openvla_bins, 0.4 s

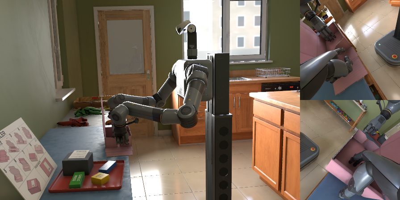R -210 227 1924, 1 96 27, 17 27 -95, 85, tips 17 -4 124, 28 97 125, 6 98 124, -17 97 121. L -142 268 1594, 7 100 -3, 14 -4 -99, 0, tips 37 -81 87, 33 -143 96, 6 -41 65, -13 -37 59. Base. Camera 1351, -4 -99 -16

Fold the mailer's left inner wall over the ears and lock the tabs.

128 128 128 128 128 128 230 128 128 128 128 128 128 128 127 128 128 128 128 181 137 89 137 73 122 0 128 128 128 128 128 129 128 128 128 128 128 128 128 128 128
